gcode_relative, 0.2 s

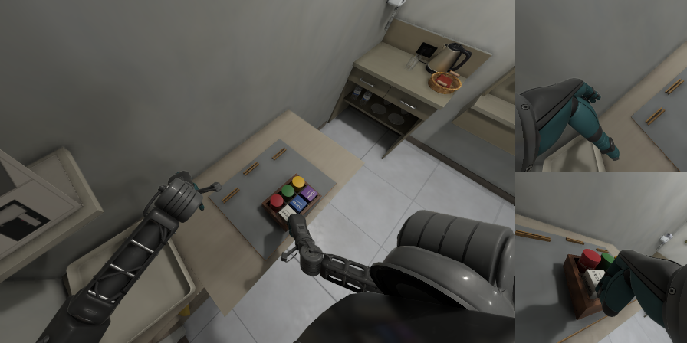R 247 -275 102, 26 -12 -96, 70 -65 28, 0, tips 21 44 80, 17 48 125, 6 43 74, -10 40 66. L 517 -50 357, 0 0 -100, -98 18 0, 96, tips 15 12 123, 21 -106 124, 4 -106 125, -13 -107 122. Base. Camera 207 -45 927, 34 -33 -88, -69 -72 0

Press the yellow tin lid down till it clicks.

T1 G91 G1 X0.3 Y0.8 Z1.4
T1 M100 (index) -0.4 0.9 -0.2
